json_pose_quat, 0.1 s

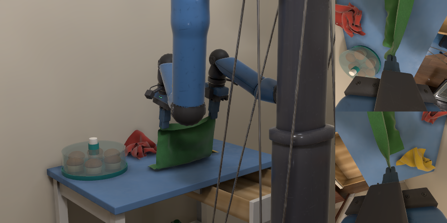R 464 -171 998, 18 -1 -98, 98 4 18, 2. L 452 63 999, 19 0 -98, -98 -4 -19, 2. Base. Camera -984 1012 1401, 81 -55 -20, -56 -83 -3
{"right": {"position": [0.464, -0.171, 0.998], "rotation": [0.068, 0.689, 0.719, 0.061], "gripper": 0.002}, "left": {"position": [0.452, 0.063, 0.999], "rotation": [0.066, -0.717, 0.690, -0.071], "gripper": 0.002}, "base": [0.000, 0.000, 0.000]}

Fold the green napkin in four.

{"right": {"position": [0.465, -0.158, 1.030], "rotation": [0.095, 0.683, 0.719, 0.090], "gripper": 0.000}, "left": {"position": [0.452, 0.076, 1.031], "rotation": [0.095, -0.717, 0.684, -0.099], "gripper": 0.003}}
